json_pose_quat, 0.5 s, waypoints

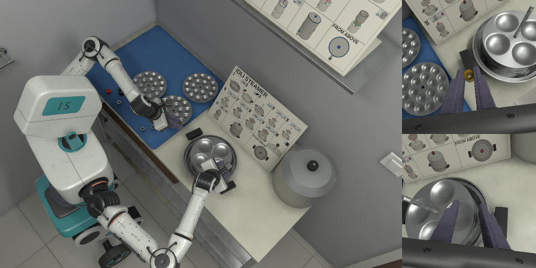R 537 -334 985, 60 24 -77, -6 -94 -34, 38. L 480 -75 1029, 54 -18 -82, -32 -95 0, 17. Base. Camera 55 -707 2394, 31 35 -88, 82 -57 6
{"right": {"position": [0.537, -0.334, 0.985], "rotation": [0.153, -0.937, 0.084, -0.304], "gripper": 0.038}, "left": {"position": [0.480, -0.075, 1.029], "rotation": [0.046, 0.942, -0.155, 0.295], "gripper": 0.017}, "base": [0.000, 0.000, 0.000]}

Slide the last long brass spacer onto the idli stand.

{"right": {"rotation": [0.153, -0.936, 0.085, -0.304]}, "left": {"position": [0.533, -0.230, 1.080], "rotation": [0.130, 0.858, -0.416, 0.272], "gripper": 0.000}}
